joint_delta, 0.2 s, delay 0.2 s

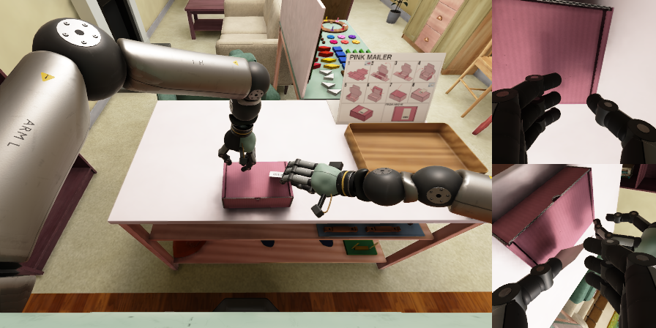R joints 67 76 -93 134 -19 -14 58, 475 -133 978, 49 65 -59, 12 62 78, 25, tips 0 -23 145, 23 19 146, 0 20 147, -23 19 146. L joints 103 2 -118 78 -72 15 76, 571 29 937, 3 13 -99, -3 99 13, 29, tips 0 24 145, 23 -23 147, 0 -23 147, -23 -22 146. Torso joints 765. Base. Head 0 52. Camera 130 -2 1485, 62 0 -79, 0 -100 0

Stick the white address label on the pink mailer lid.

R452476485488603496366501t500500500i500500500m500501500r500500500 L500500500500500500500501t500500500i500500500m500500500r500500500 B500500500 E500500
